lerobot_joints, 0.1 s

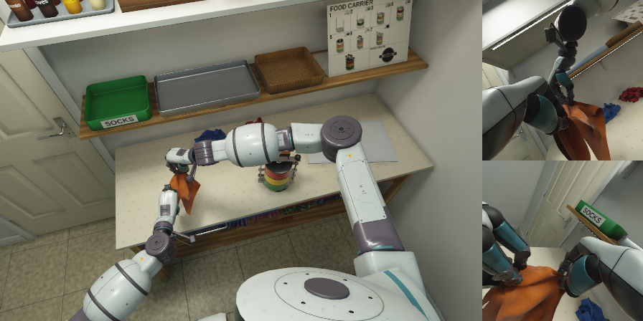R joints 110 16 -106 91 58 -37 51, 753 213 1067, 14 13 -98, 70 69 19, 0, tips 22 52 150, 31 71 154, 6 69 153. L joints 37 68 -44 133 -17 -46 81, 644 247 1063, 69 -10 -72, -70 13 -70, 0, tips 20 -47 154, 26 -66 156, 6 -63 154. Torso joints 530. Base. Camera 58 113 2036, 56 -14 -81, -27 -96 -2
{"right_j1.pos": 110.4, "right_j2.pos": 16.2, "right_j3.pos": -106.1, "right_j4.pos": 91.2, "right_j5.pos": 57.9, "right_j6.pos": -37.1, "right_j7.pos": 51.2, "right_grip.pos": 0, "right_thumb_x.pos": 22.3, "right_thumb_y.pos": 52.4, "right_thumb_z.pos": 150.4, "right_index_x.pos": 31.0, "right_index_y.pos": 70.6, "right_index_z.pos": 153.8, "right_middle_x.pos": 5.9, "right_middle_y.pos": 68.9, "right_middle_z.pos": 152.7, "left_j1.pos": 36.8, "left_j2.pos": 68.2, "left_j3.pos": -43.8, "left_j4.pos": 132.6, "left_j5.pos": -17.2, "left_j6.pos": -46.4, "left_j7.pos": 81.1, "left_grip.pos": 0, "left_thumb_x.pos": 19.9, "left_thumb_y.pos": -47.2, "left_thumb_z.pos": 153.8, "left_index_x.pos": 26.3, "left_index_y.pos": -65.9, "left_index_z.pos": 155.5, "left_middle_x.pos": 6.1, "left_middle_y.pos": -63.3, "left_middle_z.pos": 154.1, "t1.pos": 529.8, "forward.pos": 0.0, "left.pos": 0.0, "turn_left.pos": 0.0}

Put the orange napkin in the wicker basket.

{"right_j1.pos": 111.1, "right_j2.pos": 18.9, "right_j3.pos": -104.7, "right_j4.pos": 94.6, "right_j5.pos": 52.1, "right_j6.pos": -42.0, "right_j7.pos": 59.7, "right_grip.pos": 0, "right_thumb_x.pos": 24.5, "right_thumb_y.pos": 69.4, "right_thumb_z.pos": 143.3, "right_index_x.pos": 29.6, "right_index_y.pos": 55.9, "right_index_z.pos": 147.8, "right_middle_x.pos": 6.4, "right_middle_y.pos": 65.1, "right_middle_z.pos": 151.1, "left_j1.pos": 44.6, "left_j2.pos": 70.2, "left_j3.pos": -46.5, "left_j4.pos": 131.4, "left_j5.pos": -3.4, "left_j6.pos": -39.8, "left_j7.pos": 73.9, "left_grip.pos": 0, "left_thumb_x.pos": 24.9, "left_thumb_y.pos": -76.5, "left_thumb_z.pos": 142.5, "left_index_x.pos": 28.8, "left_index_y.pos": -43.4, "left_index_z.pos": 146.0, "left_middle_x.pos": 6.6, "left_middle_y.pos": -55.5, "left_middle_z.pos": 150.0, "t1.pos": 530.6, "forward.pos": -0.1, "left.pos": 0.0, "turn_left.pos": 0.0}
